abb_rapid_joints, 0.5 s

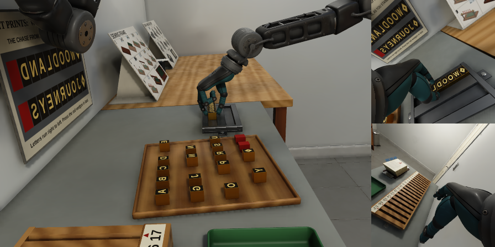R joints 17 20 6 118 21 -97 4, 531 -331 1217, 0 0 -100, 100 0 0, 96, tips 15 -12 123, 21 106 124, 4 106 125, -13 107 122. L joints -18 34 -77 117 -2 -45 -13, -2 -36 913, 0 1 -100, 0 100 1, 13, tips 15 -27 124, 15 -66 125, 7 -45 63, -10 -43 56. Torso joints 676. Camera 894 -45 1213, -93 -8 -35, -5 100 -8
T_ROB_R: MoveAbsJ [16.5,19.6,5.8,117.7,20.6,-97.5,4.1], vmax, fine, tool0;
T_ROB_R: g_MoveTo 96.0;
T_ROB_R: Set_thumb [14.9,-12.0,123.1];
T_ROB_R: Set_index [21.1,105.6,124.2];
T_ROB_R: Set_middle [3.9,106.3,125.3];
T_ROB_R: Set_ring [-12.6,106.7,121.6];
T_ROB_L: MoveAbsJ [-17.5,34.1,-76.5,117.3,-1.7,-44.7,-13.2], vmax, fine, tool0;
T_ROB_L: g_MoveTo 12.8;
T_ROB_L: Set_thumb [15.3,-27.4,123.9];
T_ROB_L: Set_index [15.2,-65.9,125.2];
T_ROB_L: Set_middle [6.6,-44.6,63.2];
T_ROB_L: Set_ring [-9.8,-42.6,55.7];
Set_torso [676.3];

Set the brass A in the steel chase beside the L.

T_ROB_R: MoveAbsJ [16.6,19.6,5.8,117.6,20.6,-97.5,4.1], vmax, fine, tool0;
T_ROB_L: MoveAbsJ [-14.6,33.5,-75.5,121.9,2.3,-50.4,-14.3], vmax, fine, tool0;
T_ROB_L: g_MoveTo 22.9;
T_ROB_L: Set_thumb [15.2,-20.2,123.9];
T_ROB_L: Set_index [15.2,-72.9,125.2];
T_ROB_L: Set_middle [6.6,-44.0,73.3];
T_ROB_L: Set_ring [-9.8,-40.1,65.4];
